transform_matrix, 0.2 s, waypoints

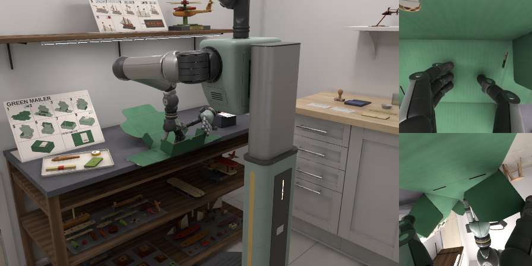R 463 -113 863, 5 87 -50, -98 14 15, 126, tips 0 -100 127, 23 104 128, 0 102 129, -23 101 130. L 450 36 820, 1 -1 -100, 0 100 -1, 45, tips 0 32 145, 23 -31 147, 0 -31 146, -23 -31 147. Base. Camera -847 1070 1423, 69 -65 -31, -69 -73 -1
right matrix: -0.196 -0.979 0.052 0.463 -0.480 0.142 0.865 -0.113 -0.855 0.145 -0.498 0.863; gripper: 0.126; thumb: 0.000 -0.100 0.127; index: 0.023 0.104 0.128; middle: 0.000 0.102 0.129; ring: -0.023 0.101 0.130
left matrix: -1.000 -0.002 0.006 0.450 -0.002 1.000 -0.009 0.036 -0.006 -0.009 -1.000 0.820; gripper: 0.045; thumb: 0.000 0.032 0.145; index: 0.023 -0.031 0.147; middle: 0.000 -0.031 0.146; ring: -0.023 -0.031 0.147
base: 0.000 0.000 0.000

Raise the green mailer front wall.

right matrix: -0.307 -0.951 0.034 0.473 -0.487 0.188 0.853 -0.116 -0.818 0.245 -0.521 0.859; thumb: 0.000 -0.102 0.125; index: 0.023 0.101 0.130; middle: 0.000 0.102 0.128; ring: -0.023 0.103 0.129
left matrix: -1.000 0.001 0.003 0.447 0.000 1.000 -0.017 0.035 -0.003 -0.017 -1.000 0.814; gripper: 0.042; thumb: 0.000 0.029 0.145; index: 0.023 -0.032 0.147; middle: 0.000 -0.031 0.147; ring: -0.023 -0.031 0.146
base: 0.000 0.000 -0.001
